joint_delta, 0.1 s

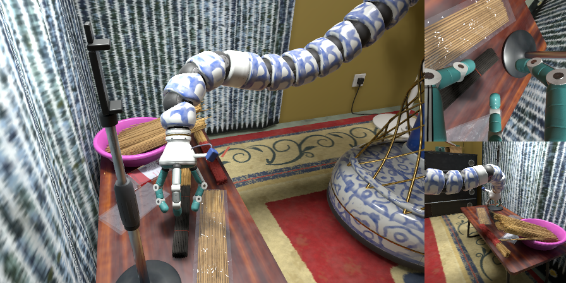R joints -12 19 4 12 40 -30 -5, 910 103 98, 15 60 -79, 94 17 31, 63, tips 0 -40 146, 35 19 147, -35 19 147. Torso joints 122. Camera 964 573 559, -23 -82 -52, -96 28 -1

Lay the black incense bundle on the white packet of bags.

R496505493479492519464501t500500500i500500500m500500500
